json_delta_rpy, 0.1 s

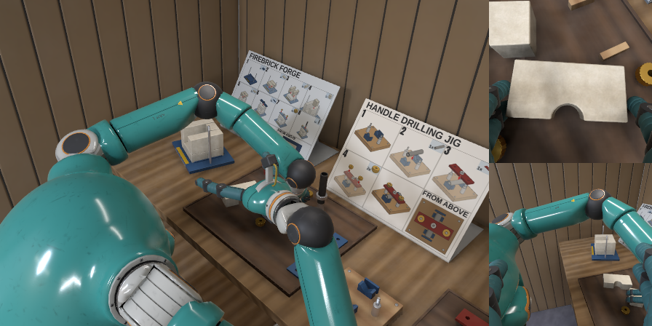R 301 -92 362, 1 99 -14, 100 -2 -1, 126, tips 0 -75 146, 12 74 147, -12 74 147. L 567 97 37, 19 52 -83, 95 -32 2, 118, tips 0 68 146, 12 -67 147, -12 -68 147. Base. Camera -75 -728 895, 43 70 -57, 85 -53 0

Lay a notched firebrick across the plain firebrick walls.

{"left": {"position": {"x": -0.5, "y": 0.0, "z": -1.1}, "grip": 0.76, "thumb": {"thumb_x": 0.0, "thumb_y": -0.1, "thumb_z": 2.3}, "index": {"index_x": 0.0, "index_y": -2.3, "index_z": 2.4}, "middle": {"middle_x": 0.0, "middle_y": -2.3, "middle_z": 2.4}}}
